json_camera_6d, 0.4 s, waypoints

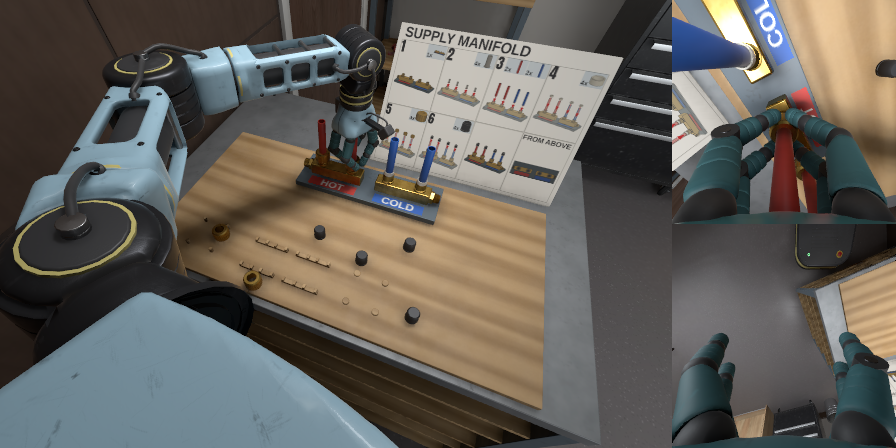R 504 130 153, 0 60 80, -72 -55 42, 112, tips 19 -66 131, 19 66 131, -19 66 131, -19 -66 131. L 36 -139 696, 0 61 80, -75 52 -40, 3, tips 20 9 130, 19 -11 131, -19 -8 130, -19 9 131. Base. Head 44 53. Camera 561, 0 -60 -80
{"right": {"position": [0.504, 0.130, 0.153], "rotation": [-0.691, 0.576, -0.436, -0.723, -0.550, 0.419], "gripper": 0.112, "thumb": [0.019, -0.066, 0.131], "index": [0.019, 0.066, 0.131], "middle": [-0.019, 0.066, 0.131], "ring": [-0.019, -0.066, 0.131]}, "left": {"position": [0.036, -0.139, 0.696], "rotation": [0.661, 0.597, -0.455, -0.751, 0.525, -0.402], "gripper": 0.003, "thumb": [0.020, 0.009, 0.130], "index": [0.019, -0.011, 0.131], "middle": [-0.019, -0.008, 0.130], "ring": [-0.019, 0.009, 0.131]}, "base": [0.000, 0.000, 0.000], "head": [0.763, 0.922]}

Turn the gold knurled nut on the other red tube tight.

{"right": {"position": [0.504, 0.130, 0.153], "rotation": [-0.691, 0.575, -0.437, -0.723, -0.551, 0.418], "gripper": 0.112, "thumb": [0.019, -0.066, 0.131], "index": [0.019, 0.066, 0.131], "middle": [-0.019, 0.066, 0.131], "ring": [-0.019, -0.066, 0.131]}, "left": {"position": [0.036, -0.140, 0.695], "rotation": [0.693, 0.573, -0.437, -0.721, 0.550, -0.422], "gripper": 0.018, "thumb": [0.018, 0.018, 0.131], "index": [0.019, -0.018, 0.131], "middle": [-0.019, -0.018, 0.131], "ring": [-0.019, 0.018, 0.131]}, "base": [0.000, 0.000, 0.000], "head": [0.763, 0.922]}
